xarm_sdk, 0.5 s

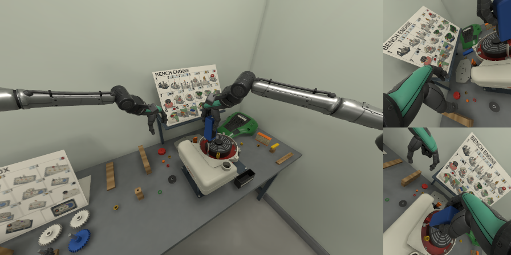R 539 -78 389, 0 -1 -100, 84 55 -1, 36, tips 14 20 125, 21 70 125, 4 72 126, -12 70 121, -28 66 109. L 579 153 352, 8 -3 -100, -90 43 -8, 69, tips 15 -5 124, 24 -89 126, 6 -89 125, -10 -40 66, -21 -39 60. Base. Head 0 35. Camera 98 -1 702, 80 0 -60, 0 -100 0
right.set_servo_cartesian([539.4, -77.7, 388.8, -179.6, 0.3, 123.2])
right.set_gripper_position(317)
right.move_thumb(14.1, 19.8, 124.5)
right.move_index(21.2, 69.7, 125.2)
right.move_middle(3.8, 71.5, 126.0)
right.move_ring(-12.0, 69.9, 121.5)
right.move_little(-27.5, 66.2, 108.9)
left.set_servo_cartesian([579.1, 153.4, 351.8, -175.2, 0.3, -115.2])
left.set_gripper_position(611)
left.move_thumb(15.4, -4.6, 124.4)
left.move_index(23.8, -88.6, 125.7)
left.move_middle(5.9, -88.8, 125.0)
left.move_ring(-9.6, -39.9, 65.9)
left.move_little(-21.1, -39.0, 59.6)
base.move(0.0, 0.0, 0.0)
head.move(0.1, 35.5)

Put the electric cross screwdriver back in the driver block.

right.set_servo_cartesian([539.4, -76.0, 419.6, -180.6, 0.6, 122.5])
right.set_gripper_position(184)
right.move_thumb(21.1, 69.8, 101.5)
right.move_index(20.2, 43.0, 115.5)
right.move_middle(4.8, 55.4, 119.9)
right.move_ring(-11.9, 62.2, 119.6)
right.move_little(-27.5, 66.1, 108.9)
left.set_servo_cartesian([577.0, 154.0, 352.9, -175.0, 0.4, -115.2])
left.set_gripper_position(612)
left.move_thumb(15.5, -4.3, 124.4)
left.move_index(23.7, -88.4, 125.7)
left.move_middle(5.9, -88.8, 124.9)
left.move_ring(-9.6, -40.5, 65.7)
left.move_little(-20.9, -38.9, 59.7)
base.move(-0.1, 0.0, 0.0)
